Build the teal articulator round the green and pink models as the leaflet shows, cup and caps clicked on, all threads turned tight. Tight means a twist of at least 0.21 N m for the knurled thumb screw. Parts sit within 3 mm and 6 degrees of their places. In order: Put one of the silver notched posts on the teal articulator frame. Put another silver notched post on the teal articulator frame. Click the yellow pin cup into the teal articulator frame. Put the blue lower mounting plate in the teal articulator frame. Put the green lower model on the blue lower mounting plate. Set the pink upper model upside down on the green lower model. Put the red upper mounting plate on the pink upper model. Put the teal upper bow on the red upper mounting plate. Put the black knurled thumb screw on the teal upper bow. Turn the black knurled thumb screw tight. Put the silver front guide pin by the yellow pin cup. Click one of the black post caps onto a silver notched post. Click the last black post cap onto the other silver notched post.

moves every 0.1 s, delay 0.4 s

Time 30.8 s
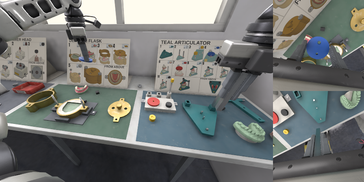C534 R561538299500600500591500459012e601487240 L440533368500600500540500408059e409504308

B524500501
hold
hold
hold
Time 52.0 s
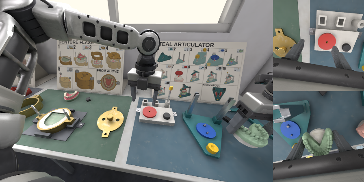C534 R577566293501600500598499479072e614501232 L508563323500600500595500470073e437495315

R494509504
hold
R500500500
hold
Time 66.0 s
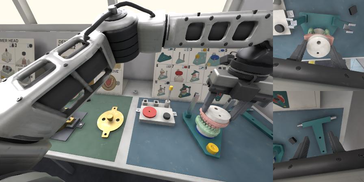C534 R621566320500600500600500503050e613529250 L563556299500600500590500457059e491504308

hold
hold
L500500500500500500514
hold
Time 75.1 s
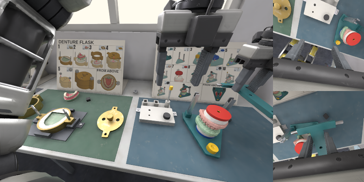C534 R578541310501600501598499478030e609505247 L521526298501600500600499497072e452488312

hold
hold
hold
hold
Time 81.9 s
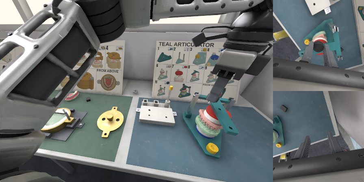C534 R620543282500600500595500470044e623513214 L559541301499600499569501572026e489493302

hold
hold
L499502500501500501500
L499504500
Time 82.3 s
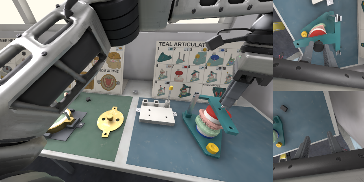C534 R620543282500600500595500470044e623513214 L563542299500600499565500576026e491494301

L500505500
L500505501
L500505501
L500504500
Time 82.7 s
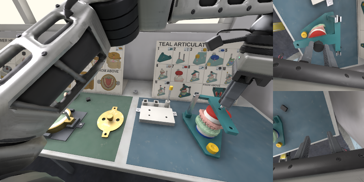C534 R620543282500600500595500470044e623513214 L563543299500600500565500576026e491494301

L500504500
L500505500
L500505500
L500505500
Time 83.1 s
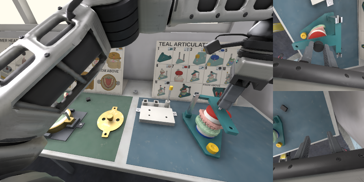C534 R620543282500600500595500470044e623513214 L563545300500600500565500576026e491495302

hold
hold
hold
L501503500
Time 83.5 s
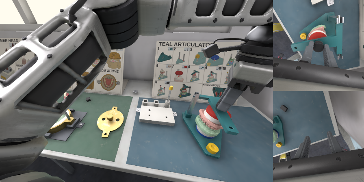C534 R620543282500600500595500470044e623513214 L563547300500600500565500576026e491495303

L501504500500503500500
L500504500500513500500
L500504500500526500500
L500505500500540500500e500507505
L500504500500550500500e501508505
L500505500500555500500e501509505
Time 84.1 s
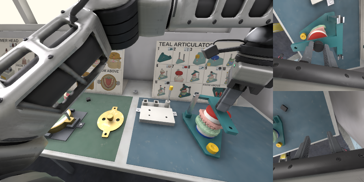C534 R620543282500600500595500470044e623513214 L563547300500600500568500573026e491496303

L500505500499556500500e500510506
L500505500500556500500e502511506
L500505499500556500500e501511506
L500505500500556501500e502510504
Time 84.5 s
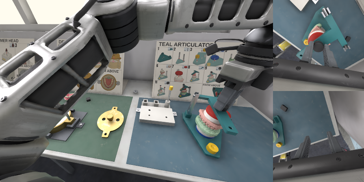C534 R620543282500600500595500470044e623513214 L563547300500600500598500520026e491499305

L500505500500555501500e502509504
L500505500500555501500e503509503
L499505500500556501500e501509504
L499505500500556501500e500510504
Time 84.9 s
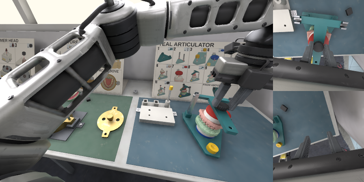C534 R620543282500600500595500470044e623513214 L563547300500600500581500441026e492502307

L499505500500556501500e501509503
L499505500500556501500e502507502
L500505501500556501500
L499505501500556501500
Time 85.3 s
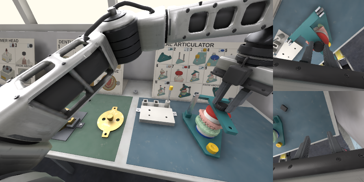C534 R620543282500600500595500470044e623513214 L563548300500600501512501401026e492506308

L499505501500556501500
L500505501500555500500e501506502
L500505501500555500500e499504502
L500505501501556500500
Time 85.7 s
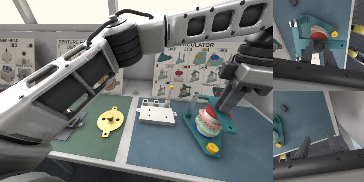C534 R620543282500600500595500470044e623513214 L563547299500600500435500424026e493509309

L500505501501556500500
L500505501500556500500e499500501
L500505501500556500500e498496500
L500505501500555500500e499501501
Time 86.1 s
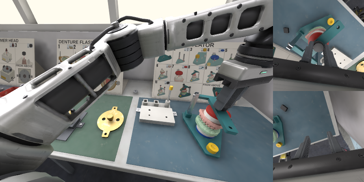C534 R620543282500600500595500470044e623513214 L563548299501600500400501496026e493510310

L501505501500554500500e501505501
L501505501500546500500
L501505501500534500500
L501505500500519500500
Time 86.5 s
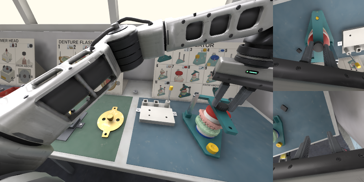C534 R620543282500600500595500470044e623513214 L563547299501600500430500571026e493510310

hold
hold
L500500500
hold
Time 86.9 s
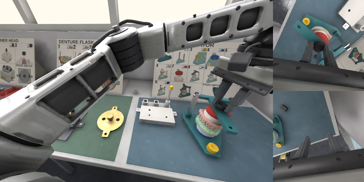C534 R620543282500600500595500470044e623513214 L563547300500600500482500598026e494511310

hold
hold
L501500500500500500511
hold
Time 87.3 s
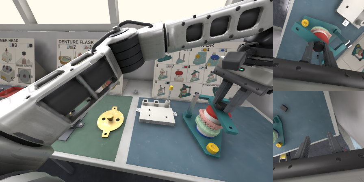C534 R620543282500600500595500470044e623513214 L563547299500600500484500599026e494511310

L500500500500499500500
L500500500500490500500
L500501500500477500500
L500501500500462500500
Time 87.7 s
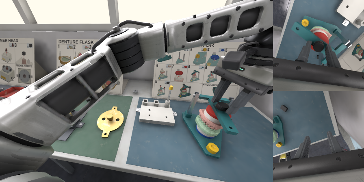C534 R620543282500600500595500470044e623513214 L563547299500600500484500599037e494511309

L500500500500450500500e499494499
L500500500500444500500
L500500500500442500500
L500500500500442500500e499493498
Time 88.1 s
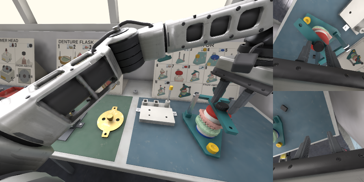C534 R620543282500600500595500470044e623513214 L563548299500600500453500588037e494511310

L500500500500443500500
L500500500500443500500
L500500500500442500500e499492497
L500500500500442500500
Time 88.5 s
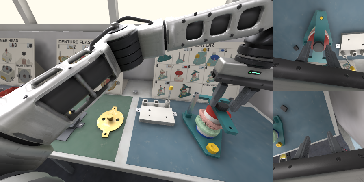C534 R620543282500600500595500470044e623513214 L563548299500600500403500522037e493509309

L500500500500443500500
L500500500499443500500e499493497
L500500500499443500500
L500499500500443500500
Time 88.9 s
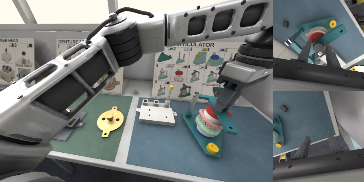C534 R620543282500600500595500470044e623513214 L563547299500600501420501440037e492506308

L500500500500443500500e499491496
L500500500500442500500
L500500500500442500500
L500500500500443500500e499491495
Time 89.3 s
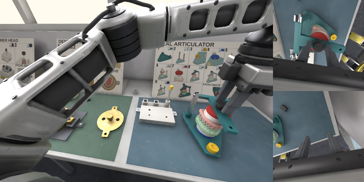C534 R620543282500600500595500470044e623513214 L563547299500600500492500400037e492503307

L500500500500443500500
L500500499500443500500e499490494
L500500500499443500500
L500500500500443500500e497489493
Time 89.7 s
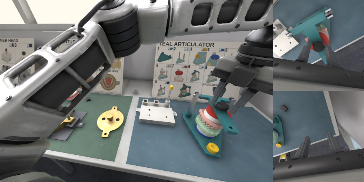C534 R620543282500600500595500470044e623513214 L563547299500600500571500430037e491499305

L500500500500443500500
L500500499500443500500
L500500500500443500500e498489491
L500500500500451500500
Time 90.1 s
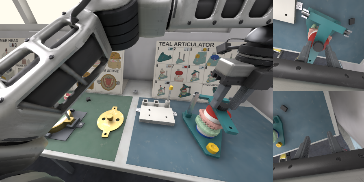C534 R620543282500600500595500470044e623513214 L563548299500600500600500508037e491495302

L500499500500462500483
L500500501500478500500
L500500500500492500500
hold
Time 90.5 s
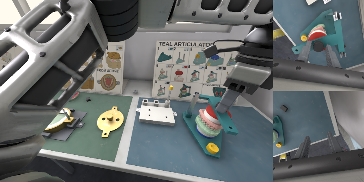C534 R620543282500600500595500470044e623513214 L563548299500600500563500578037e491491299

hold
L500502500
L500504500500501500500
L500504500500511500500
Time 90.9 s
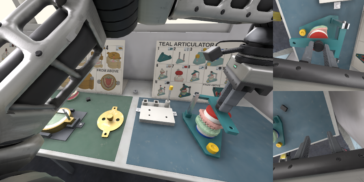C534 R620543282500600500595500470044e623513214 L563547299500600500546500589026e491490298

L500504500500525500500
L500504500500540500500e500507506
L500504500500552500500e500508507
L500504500500558500500e500511509
L500504500500559500500e500512509
L500504500500559500500e501512509
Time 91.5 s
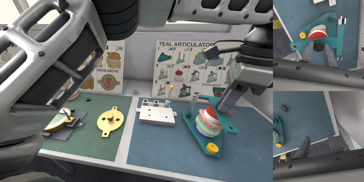C534 R620543282500600500595500470044e623513214 L563547299500600500573500568026e491492300

L500504500500560500500e501511508
L500504500499560500500e501511507
L500504500500559500500e502511507
L500504500500559500500e502510506
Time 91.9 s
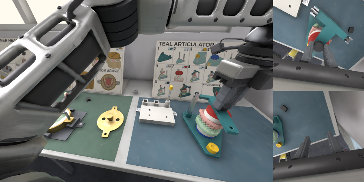C534 R620543282500600500595500470044e623513214 L563547299500600500599500489026e491496303

L500504500500560500500e502511506
L500504500500560501500e502511505
L500504500500560501500e502511505
L500505500500559500500e502510505
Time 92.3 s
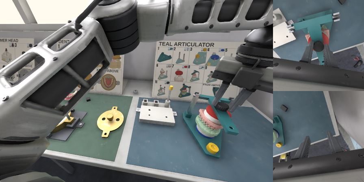C534 R620543282500600500595500470044e623513214 L563548299500600500555500416026e491500305

L500504500500559500500e501509504
L500504500500560501500e502509503
L500505500500560501500e502509503
L500505500500559500500e503508503
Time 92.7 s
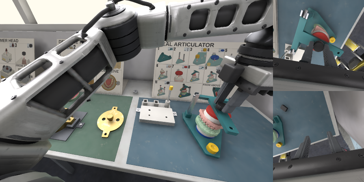C534 R620543282500600500595500470044e623513214 L563548299500600500471501404026e492504307

L500505500500559500500e502508503
L500505500500560500500
L500504500500560500500
L500504500500560500500
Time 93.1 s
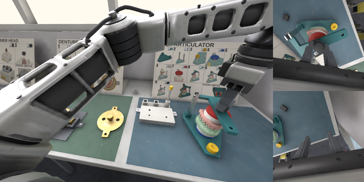C534 R620543282500600500595500470044e623513214 L563548299500600500408500462026e492506308

L500505500500559500500e501506502
L500505500500559500500e502503501
L500505500500559500500
L500505500500551500500
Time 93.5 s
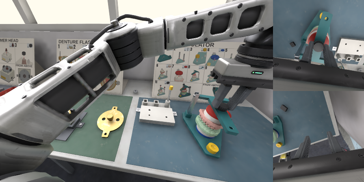C534 R620543282500600500595500470044e623513214 L563548299501600500412500547026e493510309

L500504500500539500500
L500504500500524501500
hold
hold
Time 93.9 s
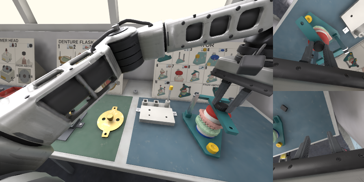C534 R620543282500600500595500470044e623513214 L563548299501600500475500597026e494512310

L500500500500500500500
hold
hold
hold
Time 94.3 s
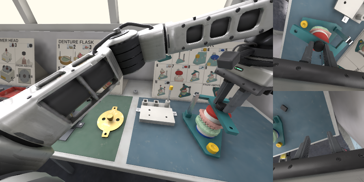C534 R620543282500600500595500470044e623513214 L563548299500600500495500600026e494512310

L500500500500500500511
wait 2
L500500500500492500500
L500500500500479500500
L500501500500464500500e498494499
L500501500500451500500e496486497
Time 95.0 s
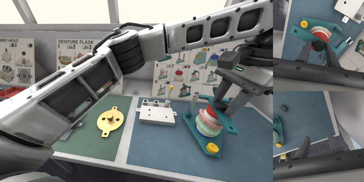C534 R620543282500600500595500470044e623513214 L563548299500600500495500600037e494512310

L500500501500444500500
L500499501500442500500e498491498
L500500500500442500500
L500500500500441500500e498491497
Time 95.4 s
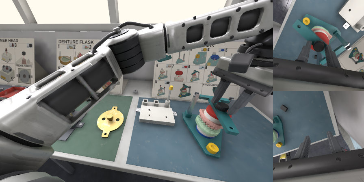C534 R620543282500600500595500470044e623513214 L563548299500600500457500590037e493509309

L500500500500441500500
L500499500500442500500
L500500500500442500500e499493497
L500500500500441500500
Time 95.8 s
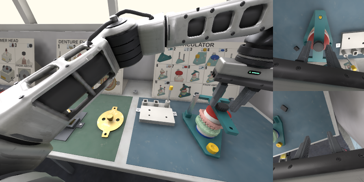C534 R620543282500600500595500470044e623513214 L563548299500600500403500525037e492506308

L500500500500441500500
L500500500500442500500e498491496
L500500500500442500500
L500500499500442500500
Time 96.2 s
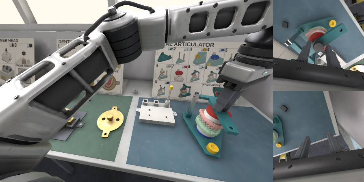C534 R620543282500600500595500470044e623513214 L563548300500600501419500441037e492503307

L500501500500442500500
L500500500500441500500
L500500500500441500500e498490494
L500500500500442500500
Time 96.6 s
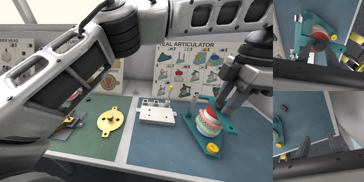C534 R620543282500600500595500470044e623513214 L563548299500600500493500400037e492500305

L500500500500442500500
L500500500500442500500e498490493
L500500500500441500500
L500500500500441500500e499488490
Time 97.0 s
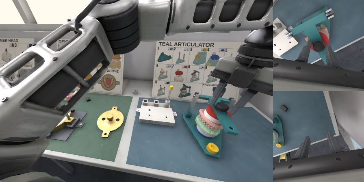C534 R620543282500600500595500470044e623513214 L563548299499600500573501431037e491496303

L500500500500442500500
L500499500500442500500
L500500500500449500500e500490491
L500500500500459500481
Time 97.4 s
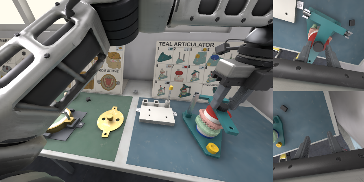C534 R620543282500600500595500470044e623513214 L563548299499600500599501512037e491492300

L500500500501474500500
L500500500500489500500
L500500500500498500500
hold
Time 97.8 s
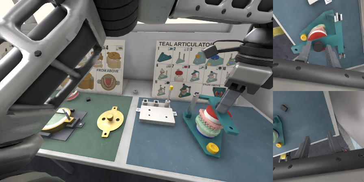C534 R620543282500600500595500470044e623513214 L563548299500600499560501580035e491488296

L500501500
L500503500
L500504500500509500500
L500504500500522500500
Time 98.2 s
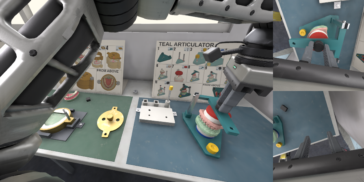C534 R620543282500600500595500470044e623513214 L563548299500600500547500588027e491488296

L500504500500537500500e500507506
L500504500500550500500e500509508
L500504500500557500500e500511510
L500504500500559500500e500512511
L500504500500559500500e500512510
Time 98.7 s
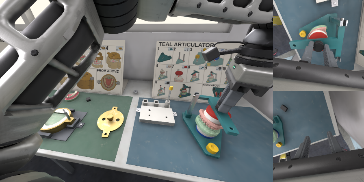C534 R620543282500600500595500470044e623513214 L563548299500600499565500576027e491489297

L500504500500559500500e500512509
L500504500500559500500e500512509
L500504500500560500500e501511508
L500504500500560500500e501511507
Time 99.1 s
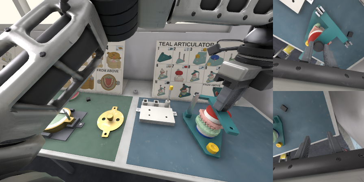C534 R620543282500600500595500470044e623513214 L563548299500600500600500503027e491493301

L500504500500560500500e501511507
L500504500500559500500e501511507
L500504500500559500500e501511506
L500504500500560500500e502510505
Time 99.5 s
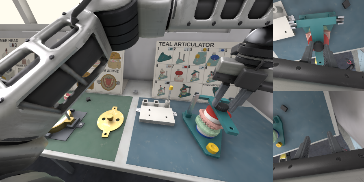C534 R620543282500600500595500470044e623513214 L563548299500600500566500425027e491498304

L500504500500560500500e501510505
L500504500500559500500e502510505
L500504500500559501500e502510504
L500504500500560501500e502510504
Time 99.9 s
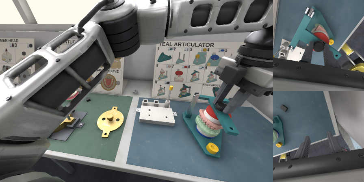C534 R620543282500600500595500470044e623513214 L563548299500600501485501401027e492501306

L500504500500560500500e501509504
L500504500500559500500e502508503
L500504500500559500500e502509503
L500504500500560500500e502509503
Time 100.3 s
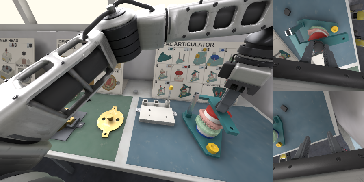C534 R620543282500600500595500470044e623513214 L563548299500600501414500448027e492505308

L500504500500560500500e502509503
L500504500500559500500e502509503
L500504500500559500500e502507502
L500504500500553500500e501507502
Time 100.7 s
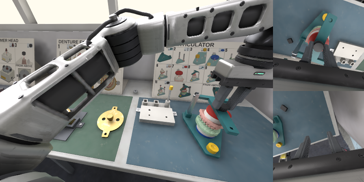C534 R620543282500600500595500470044e623513214 L563548299501600500406501533027e493508309

L500504500500542500500e502504501
L500504500500527500500
L500504500500512500500
hold
